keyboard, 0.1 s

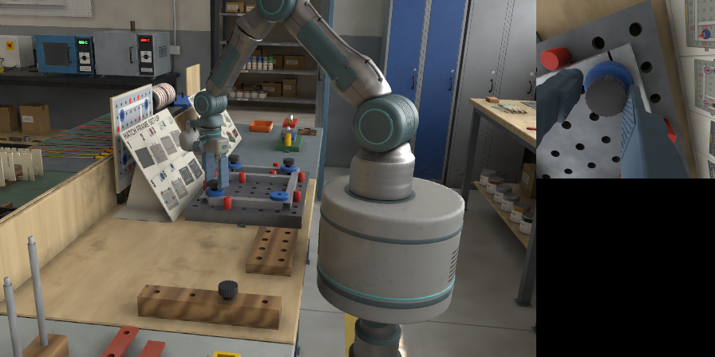R -165 501 1501, -1 100 0, -73 0 68, 46. Base. Camera 598, 1 31 95, 100 -2 0

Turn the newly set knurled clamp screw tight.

> z2
